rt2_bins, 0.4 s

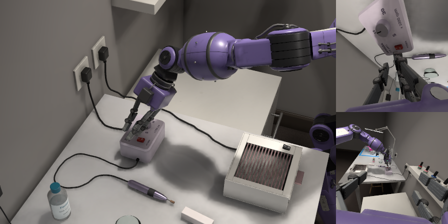R 491 -95 1161, 28 93 -23, 96 -30 -3, 128. L 661 554 873, 38 42 -83, -92 27 -28, 20. Camera 172 1503 1932, 27 -68 -68, -93 -37 0

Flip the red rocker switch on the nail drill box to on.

0 128 128 128 128 128 128 0 111 117 180 128 128 129 98
